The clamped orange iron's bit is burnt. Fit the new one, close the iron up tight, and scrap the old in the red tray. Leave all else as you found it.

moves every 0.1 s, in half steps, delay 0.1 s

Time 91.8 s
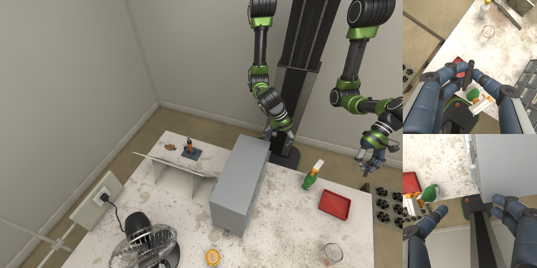C548 R570697413500600501415499553070t500456645i512543646m488542646e563676501 L642688365495589455401491495000t500509646i512489647m488497644e664683466

L503528501
L503558501
L501596502
L500620504
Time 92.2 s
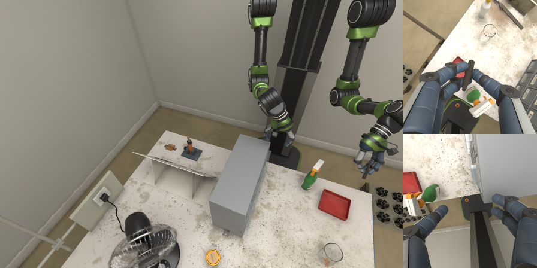C548 R570697413500600501415499553070t500456645i512543646m488542646e563676500 L643694365494589456401491495000t500509646i512489647m488497644e664684468

L500638504
L500646504
L500648504
L500648504
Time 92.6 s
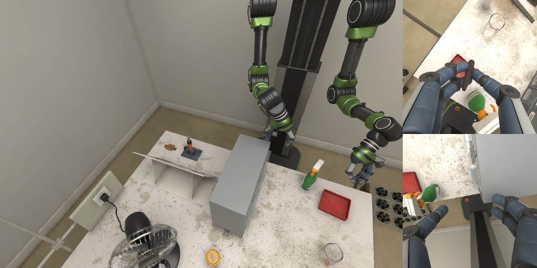C548 R570697413500600501415499553070t500456645i512543646m488542646e563676500 L643715365494589456401491495000t500509646i512489647m488497644e664685474

L500648504
L500648504
L500644504
L500638504
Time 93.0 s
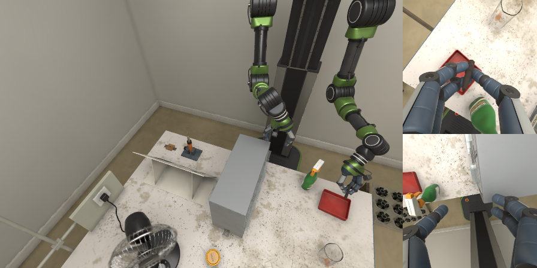C548 R570697413500600501415499553070t500456645i512543646m488542646e563676500 L643738365494589456401491495000t500509646i512489647m488497644e664686477

L500616504
L501590504
L500554504
L501526504
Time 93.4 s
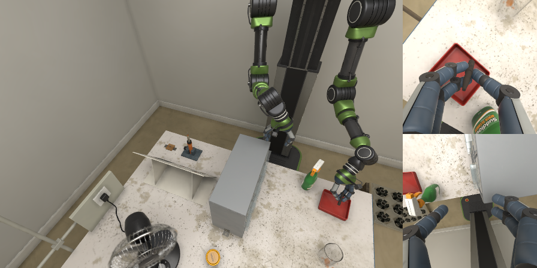C548 R570697413500600501415499553070t500456645i512543646m488542646e563676500 L643756365494589456401491495000t500509646i512489647m488497644e664685475

hold
hold
hold
L499498503
L499502503
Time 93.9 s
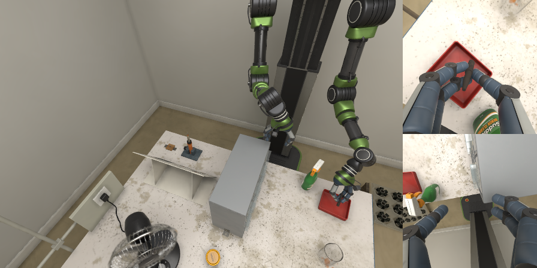C548 R570697413500600501415499553070t500456645i512543646m488542646e563676500 L643758365494589455401491495000t500509646i512489647m488497644e664685474

L501526502
L504554500
L504578500
L504588500
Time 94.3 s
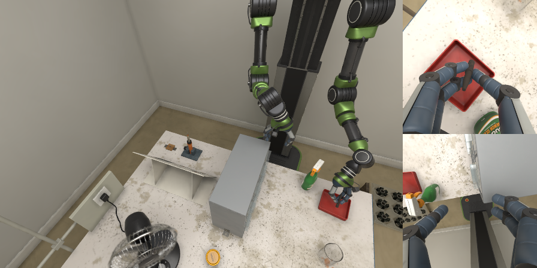C548 R570697413500600501415499553070t500456645i512543646m488542646e563676500 L643763365494589455401491495000t500509646i512489647m488497644e664685473

L504572505
L505552513
L507534519
L508524521t500495498i500509496
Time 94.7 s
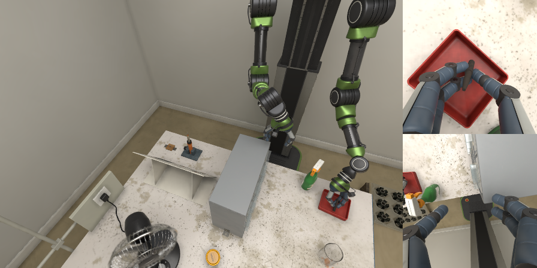C548 R570697413500600501415499553070t500456645i512543646m488542646e563676500 L644775365494589455401491495000t500509646i512489647m488497644e664683467

L506516517t500498500i500503499
Lt500501500i500499500m500499500
Lt500502500i500498500m500497500
Lt500503499i500497499m500496500
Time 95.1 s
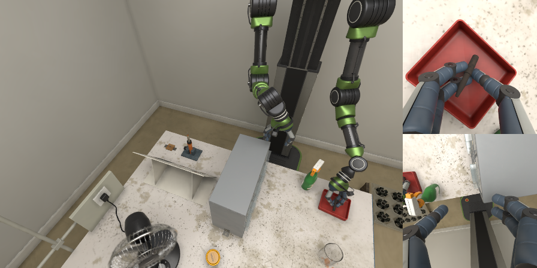C548 R570697413500600501415499553070t500456645i512543646m488542646e563676500 L645777367494589455401491494001t500510646i512488648m488497644e665684467

L499498503t500504499i500496499m500495500
Lt500512500i500489500m500486502
Lt500514500i500489500m500483502
Lt500511500m500485502
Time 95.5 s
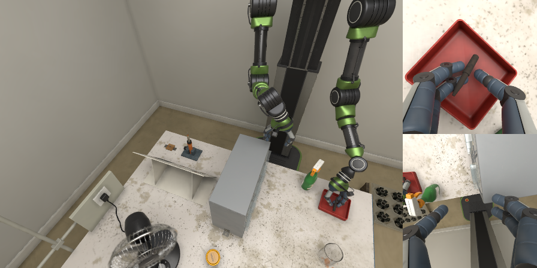C548 R570697413500600501415499553070t500456645i512543646m488542646e563676500 L645777367494589455401491494017t500518645i512481647m488488645e665684467

Lm500491501
hold
Lm500497500
hold
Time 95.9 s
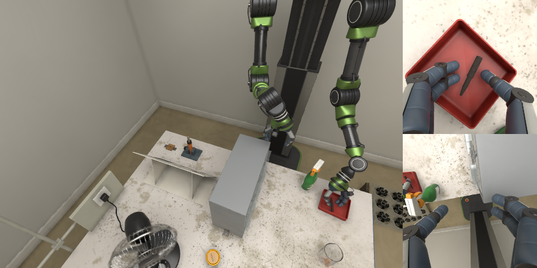C548 R570697413500600501415499553070t500456645i512543646m488542646e563676500 L645777367494589455401491494033t500526645i512475647m488477646e665684467

hold
L499498503500502500500m500498500
hold
L499498503500500500500m500498501
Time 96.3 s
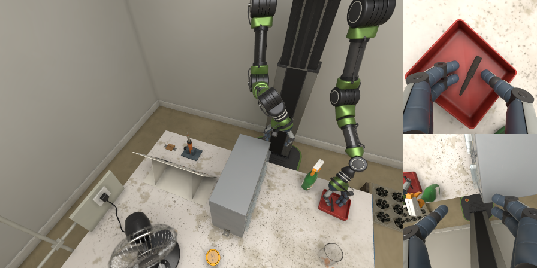C548 R570697413500600501415499553070t500456645i512543646m488542646e563676500 L645777367494589455401491495034t500526645i512475647m488475646e665684467

hold
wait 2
L501468502t500509500i500491500m500489500
L501436502t500517500i500483500m500478500
L500396500t500516500i500483500m500481499
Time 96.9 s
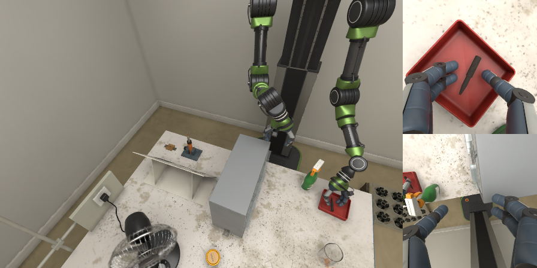C548 R570697413500600501415499553070t500456645i512543646m488542646e563676500 L645776367494589456401491495043t500530645i512471647m488470647e665684468

L501370502m500490500
L499354503m500499500
L500352504t500502500
L499368503
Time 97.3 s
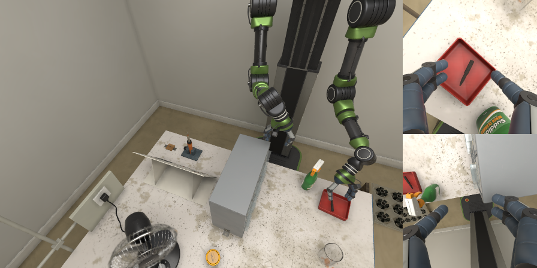C548 R570697413500600501415499553070t500456645i512543646m488542646e563676500 L645756367494589455401491495070t500543645i512457647m488456647e665685476

L499394503
L499432503
hold
hold
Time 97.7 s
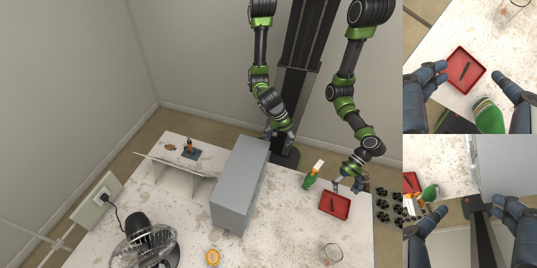C548 R570697413500600501415499553070t500456645i512543646m488542646e563676500 L645741367494589456401491495070t500544645i512457647m488457647e665686480

L501492502
hold
hold
hold
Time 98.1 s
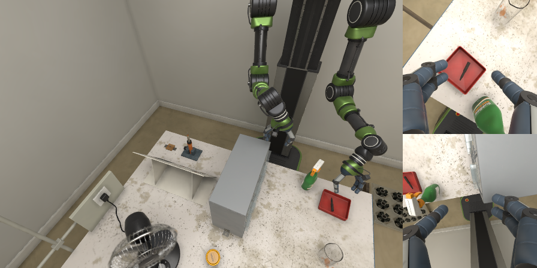C548 R570697413500600501415499553070t500456645i512543646m488542646e563676500 L645740367494589456401491495070t500544645i512457647m488457647e665686480

hold
hold
hold
hold
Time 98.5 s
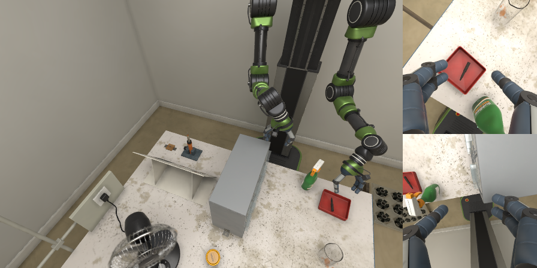C548 R570697413500600501415499553070t500456645i512543646m488542646e563676500 L645740367494589456401491495070t500544645i512457647m488457647e665686480

hold
hold
hold
hold
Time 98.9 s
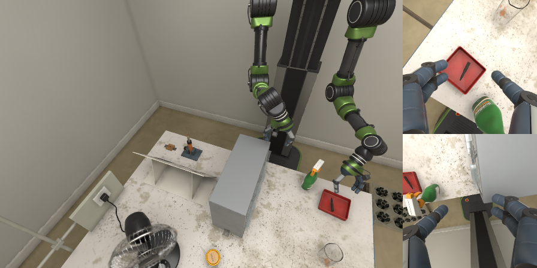C548 R570697413500600501415499553070t500456645i512543646m488542646e563676500 L645740367494589456401491495070t500544645i512457647m488457647e665686480

done
